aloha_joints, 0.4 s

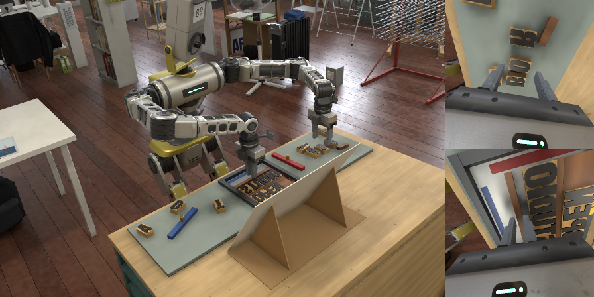R joints 96 13 -104 92 -84 77 -13, 427 -2 52, 1 0 -100, 100 0 1, 16. L joints 77 60 -74 93 84 -95 -62, 467 331 75, 0 0 -100, 100 -7 0, 64. Torso joints 382. Base. Camera 1405 -774 904, -71 48 -51, 60 79 -10
[1.342, 1.039, -1.299, 1.626, 1.463, -1.651, -1.074, 0.58, 1.683, 0.232, -1.822, 1.602, -1.473, 1.340, -0.229, 0.14, 0.382, 0.000, 0.000, 0.000]

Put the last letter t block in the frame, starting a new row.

[1.342, 1.039, -1.300, 1.626, 1.462, -1.651, -1.073, 0.58, 1.727, 0.348, -1.803, 1.658, -1.441, 1.380, -0.227, 0.14, 0.382, 0.000, 0.000, 0.000]
